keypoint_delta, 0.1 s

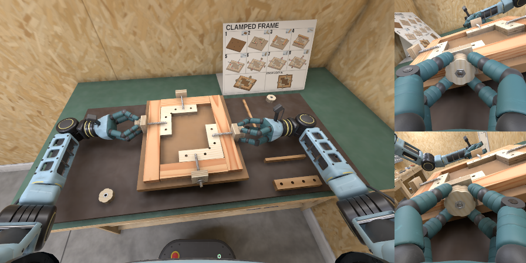R 155 446 344, -99 0 -13, -12 32 94, 18, tips 19 -17 130, 19 17 131, -19 16 130, -19 -17 131. L -216 445 376, 99 0 11, 11 30 -95, 16, tips 19 16 130, 19 -16 131, -19 -17 131, -19 17 131. Base. Head 0 52. Camera 528, 0 79 61, 100 0 0

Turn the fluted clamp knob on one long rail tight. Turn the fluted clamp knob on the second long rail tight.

R501500499497492524502505481t500507498i500488495m500488495r500514495 L501500500497506522502493479t500494498i500512495m500512496r500486495 B500500500 E500500
